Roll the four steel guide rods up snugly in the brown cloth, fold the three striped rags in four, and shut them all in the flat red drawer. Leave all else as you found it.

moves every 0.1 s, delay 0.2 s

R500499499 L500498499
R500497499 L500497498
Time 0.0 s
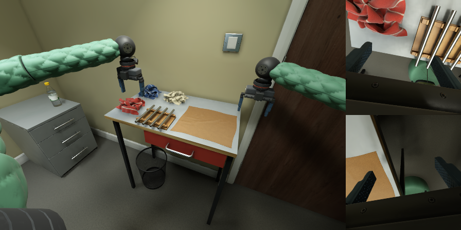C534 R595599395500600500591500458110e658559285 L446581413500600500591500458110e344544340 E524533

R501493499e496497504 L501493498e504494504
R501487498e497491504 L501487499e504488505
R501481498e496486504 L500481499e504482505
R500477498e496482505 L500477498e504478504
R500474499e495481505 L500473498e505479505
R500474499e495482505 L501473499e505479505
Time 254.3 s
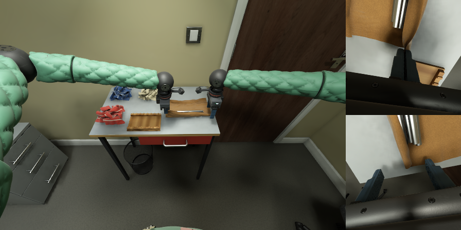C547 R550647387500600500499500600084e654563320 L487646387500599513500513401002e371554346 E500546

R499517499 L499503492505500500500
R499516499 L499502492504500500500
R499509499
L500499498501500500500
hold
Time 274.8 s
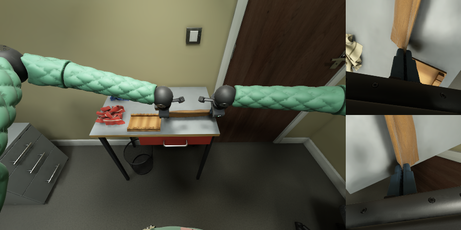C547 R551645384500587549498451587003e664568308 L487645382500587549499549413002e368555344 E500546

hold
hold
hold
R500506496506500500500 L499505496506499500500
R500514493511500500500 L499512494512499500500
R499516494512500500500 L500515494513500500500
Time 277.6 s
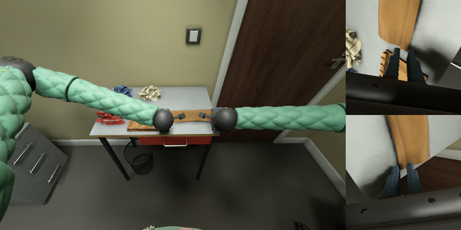C547 R551650376501577564499436577017e666574304 L487650374500577564500564423014e370562345 E500546

hold
hold
R500486496495499500508 L504489485503500500511
R501476495489499499518 L508481472505500500516e511498506
R500476501485500499500 L509485466506500500500e516501508
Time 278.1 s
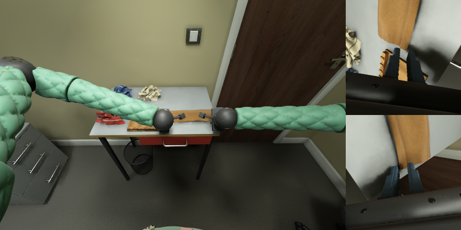C547 R551650376500577563499437577017e667573303 L487650374500576564500564424014e370562345 E500546

R499483509484500500510 L508494467507499500521
R499487514483500500500 L508500467507499500500
R499488514484500500510 L508501469507500500500
R498492515484500500500e486488519 L509508470507500500500
R497496516484500500510 L511515471508500500505
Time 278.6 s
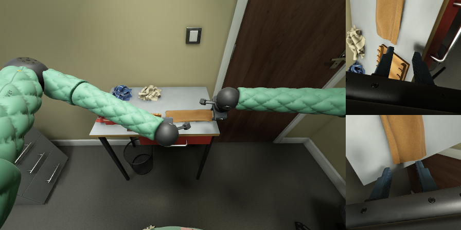C547 R551640380500592540498460592054e664563309 L492645357500568573500573432035e379567350 E500546

R497498517485501500500 L512519473509500500500e532528509
R496500516485500499510 L511522473509500500500e535530507
R496503516484500499500 L510527480510500500500e532532504
R495505515485500500500 L508533485510500500500e529534501
R496503509491500500500 L504523492507500500500
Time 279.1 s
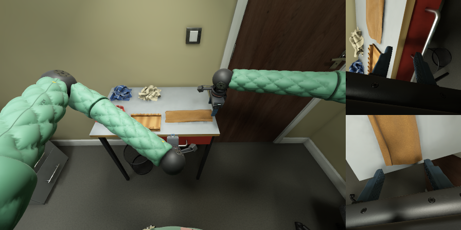C547 R550640388501599512498488599075e655561319 L498655343500556583500583444040e397583353 E500546

R498500502497500500500
L500498498
hold
hold
hold
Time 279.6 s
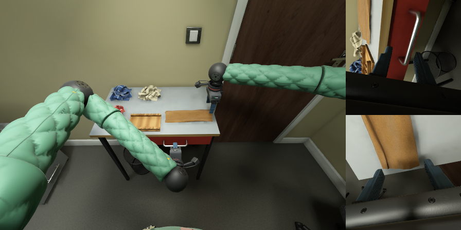C547 R549641392500600500498500600075e652561322 L500663340500549587500587451040e402589353 E500546

R499500500
L499499500
L499499500
hold
hold
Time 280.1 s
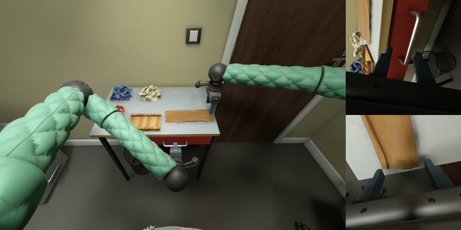C547 R549642392500600500498500600075e652561322 L500663340500549587500587451040e401589353 E500546

L500501502494500500497
L500503505488500500494
L499504507486500500500
L499504506486500500500e481488498
L499503506485501500500e482487497
